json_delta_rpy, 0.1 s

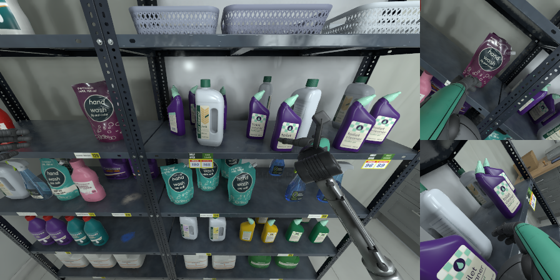R 534 -301 75, 96 12 -26, 12 -99 -1, 96, tips 16 -17 120, 21 111 121, 4 112 123, -13 112 119, -28 109 99. L 331 393 153, 55 -79 -26, -82 -57 0, 96, tips 15 36 106, 21 -130 107, 4 -131 108, -13 -131 105, -30 -123 86. Base. Camera 92 0 299, 89 1 -46, 1 -100 0

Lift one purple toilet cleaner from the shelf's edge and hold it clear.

{"right": {"thumb": {"thumb_x": -1.2, "thumb_y": 0.1, "thumb_z": 0.5}}}
